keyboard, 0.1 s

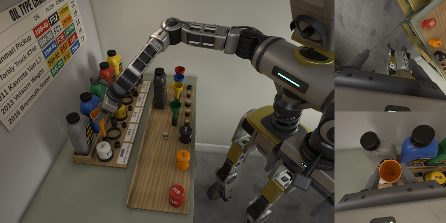R -273 606 613, -64 77 -4, -6 0 100, 55. L 277 458 232, 0 100 0, -50 0 86, 110. Base. Camera 812, 0 69 72, 100 0 0

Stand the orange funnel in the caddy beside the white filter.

R> f4 x4
